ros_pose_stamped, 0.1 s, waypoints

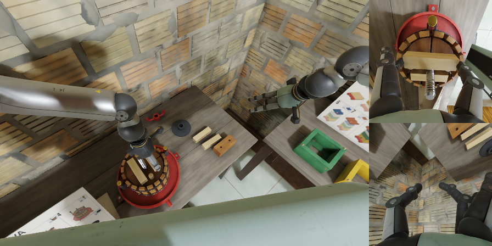R 503 -436 329, 42 -3 -91, 8 100 0, 34, tips 0 -27 145, 23 103 129, 0 25 146, -23 98 133. L 407 93 206, 2 -4 -100, -86 -50 1, 109, tips 0 65 146, 23 -84 143, 0 -62 147, -23 -77 145. Base. Camera 124 -12 867, 54 -8 -84, -15 -99 0
right_pose: {position: {x: 0.5027, y: -0.4356, z: 0.3290}, orientation: {x: 0.039, y: 0.976, z: -0.009, w: 0.214}}
right_gripper: {position: 0.0344}
right_thumb: {thumb_x: 0.0000, thumb_y: -0.0269, thumb_z: 0.1449}
right_index: {index_x: 0.0230, index_y: 0.1027, index_z: 0.1290}
right_middle: {middle_x: 0.0000, middle_y: 0.0252, middle_z: 0.1464}
right_ring: {ring_x: -0.0230, ring_y: 0.0979, ring_z: 0.1333}
left_pose: {position: {x: 0.4075, y: 0.0930, z: 0.2055}, orientation: {x: 0.867, y: -0.498, z: 0.018, w: 0.014}}
left_gripper: {position: 0.1091}
left_thumb: {thumb_x: 0.0000, thumb_y: 0.0651, thumb_z: 0.1457}
left_index: {index_x: 0.0230, index_y: -0.0841, index_z: 0.1431}
left_middle: {middle_x: 0.0000, middle_y: -0.0617, middle_z: 0.1471}
left_ring: {ring_x: -0.0230, ring_y: -0.0772, ring_z: 0.1455}
base: {forward: 0.0000, left: 0.0000, turn_left: 0.000}

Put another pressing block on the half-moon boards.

right_pose: {position: {x: 0.5028, y: -0.4360, z: 0.3288}, orientation: {x: 0.039, y: 0.976, z: -0.009, w: 0.214}}
right_gripper: {position: 0.0348}
right_thumb: {thumb_x: 0.0000, thumb_y: -0.0268, thumb_z: 0.1450}
right_index: {index_x: 0.0230, index_y: 0.1026, index_z: 0.1291}
right_middle: {middle_x: 0.0000, middle_y: 0.0253, middle_z: 0.1463}
right_ring: {ring_x: -0.0230, ring_y: 0.1025, ring_z: 0.1286}
left_pose: {position: {x: 0.4072, y: 0.0940, z: 0.1790}, orientation: {x: 0.869, y: -0.494, z: 0.018, w: 0.016}}
left_gripper: {position: 0.0947}
left_thumb: {thumb_x: 0.0000, thumb_y: 0.0350, thumb_z: 0.1480}
left_index: {index_x: 0.0230, index_y: -0.0878, index_z: 0.1403}
left_middle: {middle_x: 0.0000, middle_y: -0.0144, middle_z: 0.1442}
base: {forward: -0.0004, left: 0.0003, turn_left: 0.000}
